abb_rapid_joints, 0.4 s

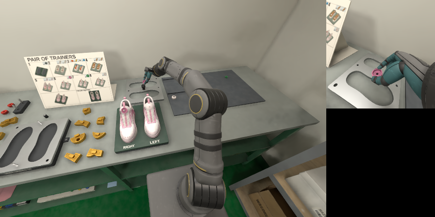R joints 18 37 30 70 13 35 2, 655 121 950, 4 51 -86, 100 1 5, 14, tips 12 19 104, 13 56 106, 6 37 55. Torso joints 419. Base. Head -12 48. Camera 17 142 1390, 65 -14 -74, -21 -98 0
MoveAbsJ [17.7,36.5,30.1,70.2,12.7,34.5,1.6], vmax, fine, tool0;
g_MoveTo 14.4;
Set_thumb [12.4,19.4,104.4];
Set_index [12.9,56.0,105.7];
Set_middle [5.6,37.0,54.5];
Set_torso [419.3];
Set_base [0.0,0.0,0.0];
Set_head [-12.0,48.1];

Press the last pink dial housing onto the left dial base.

MoveAbsJ [27.2,33.5,44.1,70.7,15.7,56.6,-26.5], vmax, fine, tool0;
g_MoveTo 0.1;
Set_thumb [12.8,26.1,103.3];
Set_index [13.9,48.1,103.7];
Set_middle [5.5,37.0,54.4];
Set_base [0.0,0.2,0.0];
